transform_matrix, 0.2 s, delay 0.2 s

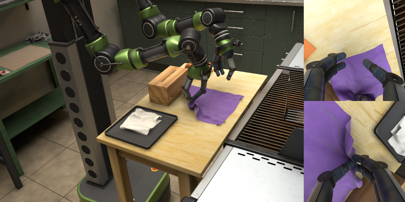R 539 -124 42, -25 -22 -94, -72 -61 33, 0, tips 0 -7 145, 12 4 146, -12 4 146. L 620 43 77, 0 0 -100, 82 -57 0, 36, tips 0 27 146, 12 -26 147, -12 -26 147. Base. Camera 986 -1120 687, -46 73 -51, 87 47 -11
right matrix: 0.651 -0.716 -0.252 0.539 -0.759 -0.613 -0.217 -0.124 0.000 0.333 -0.943 0.042; gripper: 0.000; thumb: 0.000 -0.007 0.145; index: 0.012 0.004 0.146; middle: -0.012 0.004 0.146
left matrix: 0.569 0.822 0.004 0.620 0.822 -0.569 -0.003 0.043 -0.001 0.005 -1.000 0.077; gripper: 0.036; thumb: 0.000 0.027 0.146; index: 0.012 -0.026 0.147; middle: -0.012 -0.026 0.147
base: 0.000 0.000 0.000

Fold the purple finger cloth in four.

right matrix: 0.651 -0.704 -0.285 0.540 -0.759 -0.605 -0.240 -0.124 -0.003 0.373 -0.928 0.045; thumb: 0.000 0.009 0.137; index: 0.012 -0.009 0.141; middle: -0.012 -0.007 0.141
left matrix: 0.569 0.822 0.003 0.619 0.822 -0.569 -0.003 0.042 -0.001 0.005 -1.000 0.077; gripper: 0.035; thumb: 0.000 0.027 0.145
